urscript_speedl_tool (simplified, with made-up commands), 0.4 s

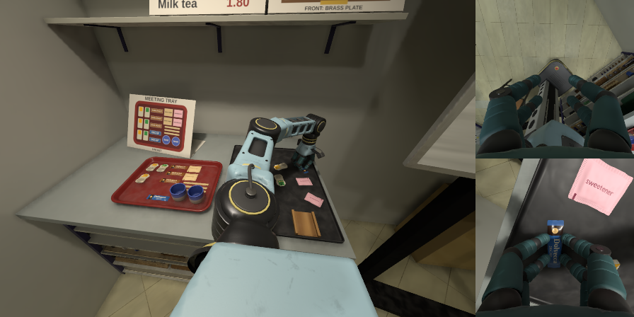R 311 496 604, 1 100 1, -91 1 -42, 15, tips 19 -15 131, 19 16 131, -19 14 131, -19 -15 132. L -247 245 -348, 0 100 0, -63 0 78, 40, tips 19 28 131, 19 -28 131, -19 -28 131, -19 28 131. Base. Head -83 37. Camera 1315, 0 60 80, 100 0 0

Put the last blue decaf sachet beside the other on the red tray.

right: speedl(in_tool([0.001, 0.001, -0.009, 0.00, 0.00, 0.00]), a=5)
right: rq_move(255)
right: set_thumb([0.000, 0.023, -0.006])
right: set_index([0.000, -0.031, -0.009])
right: set_middle([0.000, -0.030, -0.010])
right: set_ring([0.000, 0.017, -0.008])
left: speedl(in_tool([0.000, 0.000, 0.000, 0.00, 0.00, 0.00]), a=5)
left: rq_move(164)
left: set_thumb([0.000, 0.000, 0.000])
left: set_index([0.000, 0.000, 0.000])
left: set_middle([0.000, 0.000, 0.000])
left: set_ring([0.000, 0.000, 0.000])
set_base([0.000, 0.000, 0.000])
set_head([0.00, 0.00])
